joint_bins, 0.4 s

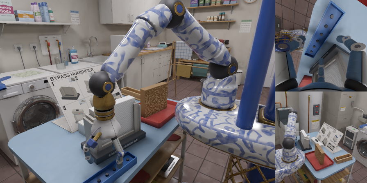R joints -55 47 13 88 -13 47 81, 289 473 901, -1 0 -100, 99 -14 -1, 94, tips 0 -55 147, 47 27 147, -48 28 147. Torso joints 586. Base. Camera -57 785 1294, 55 -76 -34, -81 -58 -1

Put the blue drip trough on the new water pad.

127 134 127 127 127 123 128 170 128 128 128 128 128 128 128 128 128 128 128 128 128
